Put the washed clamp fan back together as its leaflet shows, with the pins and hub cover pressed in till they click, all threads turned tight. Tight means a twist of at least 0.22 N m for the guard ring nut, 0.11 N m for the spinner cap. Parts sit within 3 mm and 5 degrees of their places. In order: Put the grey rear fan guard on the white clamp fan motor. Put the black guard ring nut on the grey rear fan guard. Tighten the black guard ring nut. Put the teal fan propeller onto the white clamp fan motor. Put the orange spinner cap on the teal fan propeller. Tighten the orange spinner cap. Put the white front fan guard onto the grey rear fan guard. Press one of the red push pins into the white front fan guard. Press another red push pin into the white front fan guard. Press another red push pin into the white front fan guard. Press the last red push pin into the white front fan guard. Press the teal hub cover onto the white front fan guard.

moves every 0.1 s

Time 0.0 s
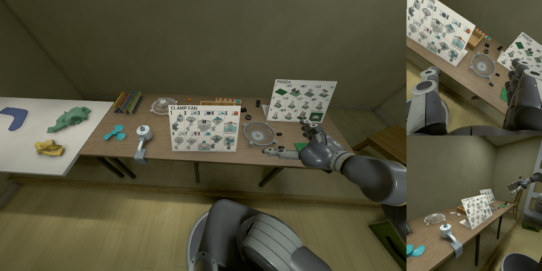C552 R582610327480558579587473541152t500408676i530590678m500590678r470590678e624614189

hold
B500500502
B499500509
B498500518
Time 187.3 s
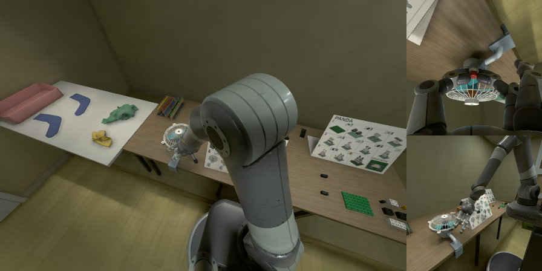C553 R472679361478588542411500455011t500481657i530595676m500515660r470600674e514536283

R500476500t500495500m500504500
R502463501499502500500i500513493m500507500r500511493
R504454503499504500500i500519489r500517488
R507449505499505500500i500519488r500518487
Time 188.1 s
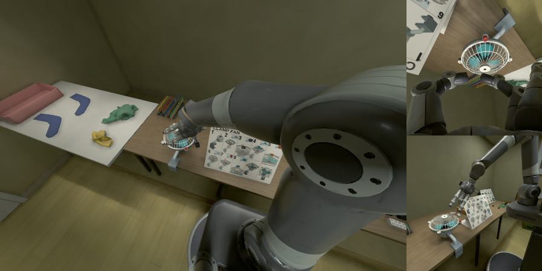C552 R482643366486589544405499470024t500475657i530622659m500523660r470623658e536526268

R541478523499515500500i500503498r500501499
R544489525500515500500
R546497526500515499500
R546503526499514499500
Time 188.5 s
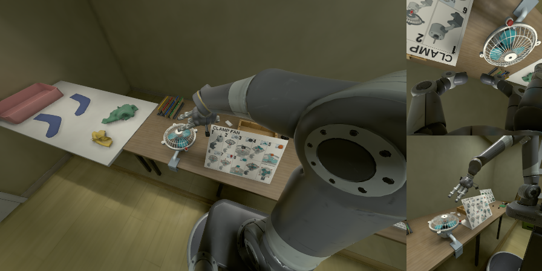C552 R501637377496589545400499492024t500475658i530625657m500523660r470624657e539526268

R546507525499514500500
R546509525500513500500
R545509525500513499500
R546509525500513499500
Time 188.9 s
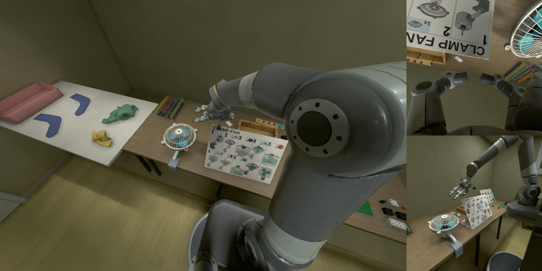C552 R522641388505590543401499513024t500475658i530625657m500523660r470624657e539528276

R545509525500512500500
R546509524500512500500
R546510524501512499500e500510523
R545510525501511499500e500511525
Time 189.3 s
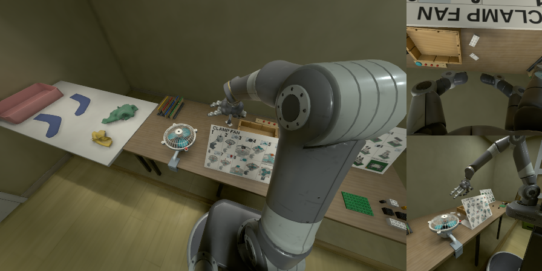C553 R543645399513590541405499531024t500475658i530625657m500523660r470624657e541532287

R545509525500511500500
R546509525500511500500
R546510525500511500500
R545509525500510500500
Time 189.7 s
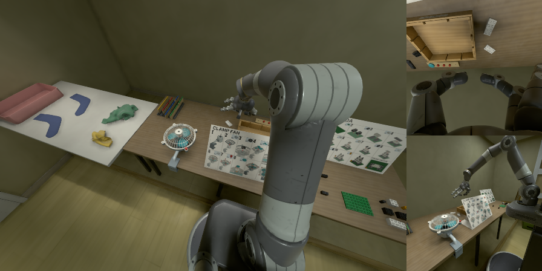C553 R563650411520591537412500547024t500475658i530625657m500523660r470624657e544538299

R545509525501510499500
R546509525501510499500
R546509525500509500500
R545510525500508500500
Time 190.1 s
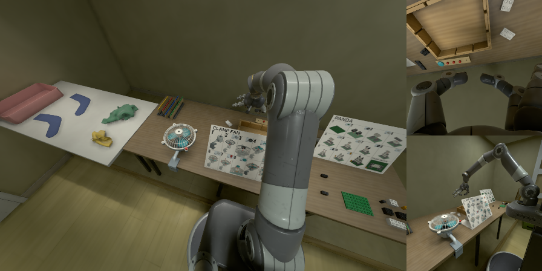C553 R584654422525591533420500560024t500475658i530625657m500523660r470624657e550548311

R546510525501508500500
R545511525501508499500
R545513524501508499500
R543518524501508500500
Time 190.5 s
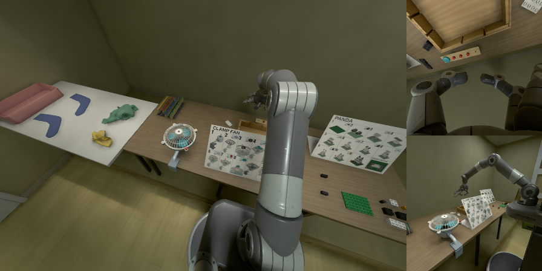C553 R604659433530591530428500570024t500475658i530625657m500523660r470624657e558562323

R541524523501507500500
R536531520501506499500
R531538517501505499500
R524544514501504500500
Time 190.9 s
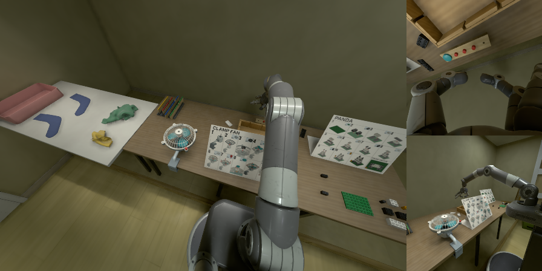C553 R620672442532591526436501577024t500475658i530625657m500523660r470624657e566582334

R518548510501502500500
R512548507501501499500
R505545504
R501536502
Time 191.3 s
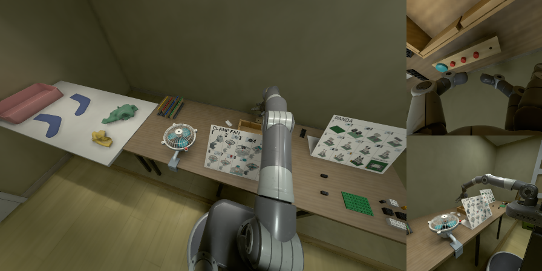C553 R626693445533591525438501579024t500475658i530625657m500523660r470624657e571601339

R500526501501500500500
R499513501
R499504500
hold
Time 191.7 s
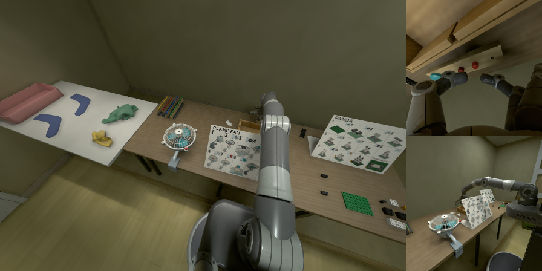C553 R626700445533591526439500579024t500475658i530625657m500523660r470624657e571606339

hold
R499507501
R499514502
R499516502500499500500
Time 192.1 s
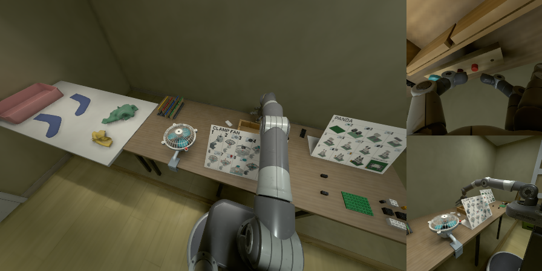C553 R626703446533591526438500579024t500475658i530625657m500523660r470624657e571608340

R500513501t500505500m500496500
R500508500m500495500
R500504500t500505500m500495500
Rt500504500m500495500
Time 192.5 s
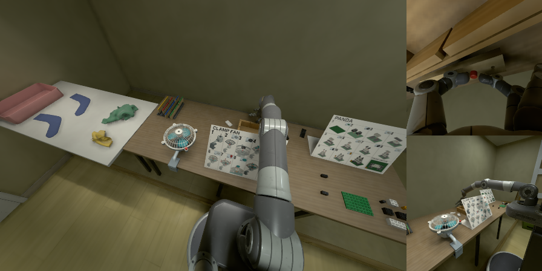C553 R626707446533591526438500578016t500479658i530625657m500518660r470624657e572611340

Rt500503500m500495500
Rt500503500m500495500
Rt500501498i500499501m500496498
R500498500t500506495i500496504m500489493r500495505
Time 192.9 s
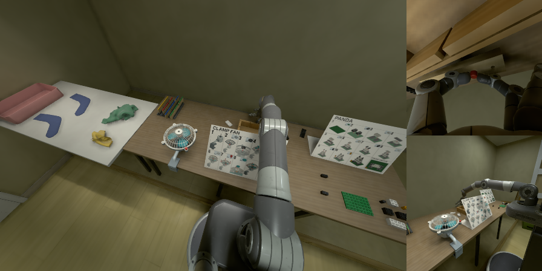C553 R626707446533591526438500578011t500481659i530625657m500515661r470624657e572611340

R500489500t500511493i500493506m500481488r500493506
R499477500t500512493i500491507m500480488r500493506
R491467500500497500500t500513493i500491507m500479488r500492506
R480465499500495500500i500494505r500492506
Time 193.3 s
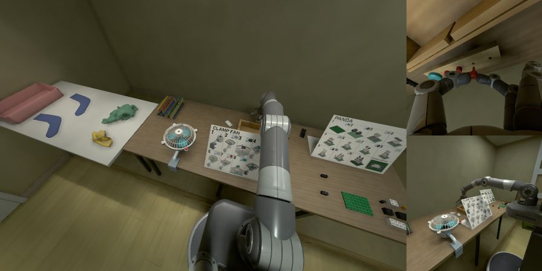C553 R624698446533591527436500577009t500482657i530612668m500514659r470617664e570603339

R465473499500493500500i500497502r500492506
R454485500499491500500r500492505
R449490500499491500500t500513493i500499501r500492505
R449491500499491500500i500497502r500494504
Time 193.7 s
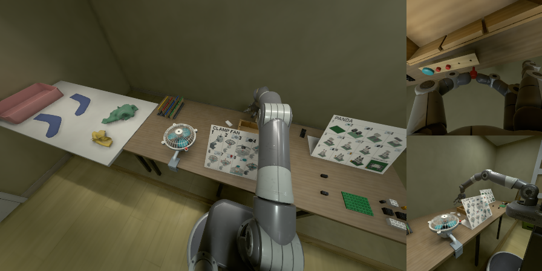C553 R606690446529590531427500568008t500482657i530609670m500513660r470606671e562588337

R449490500499490500500r500493504
R449490500499490501500i500498501m500479487r500496502
R449490500500490501500
R450490500500490500500i500499500r500498501
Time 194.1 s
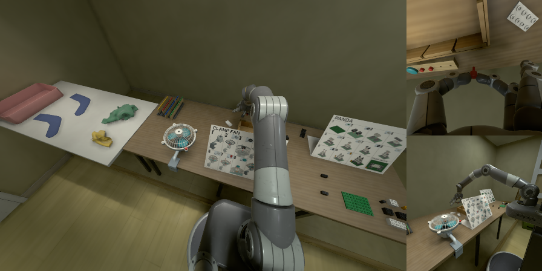C553 R583685446524591535417500556008t500482657i530606671m500514660r470601674e553579334

R450490499499490500500i500497501r500497501e478487494
R449491499499490501500i500496502
R449490497500490501500i500495503r500498501
R450490495500490500500i500494503r500497501
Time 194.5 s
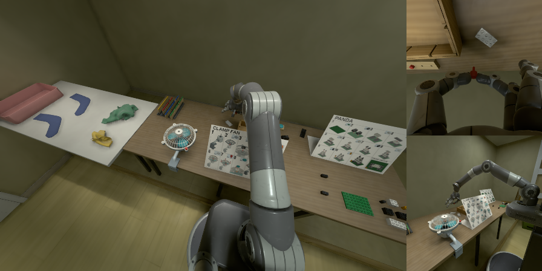C553 R560681445518591538409500542008t500482657i530602673m500514660r470598675e544573331

R450490495500490500500
R449491494499490500500
R450490492499489500500i500498501
R451490491500489501500
